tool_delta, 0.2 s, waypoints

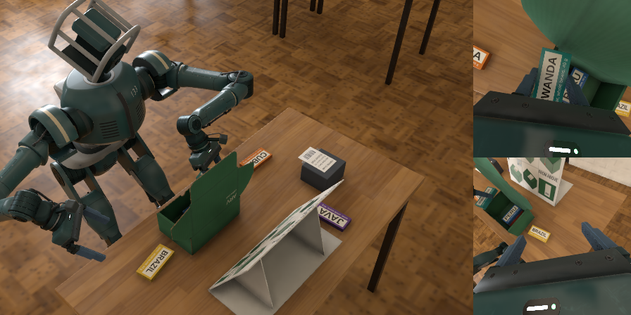R -343 1052 785, 73 68 6, 10 -2 -99, 110. L -57 1190 1130, 41 88 -22, -44 -2 -90, 56. Base. Camera 1331, 0 70 72, 100 0 0

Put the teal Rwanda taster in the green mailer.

R500500500 L491549504493500517488 B500500500
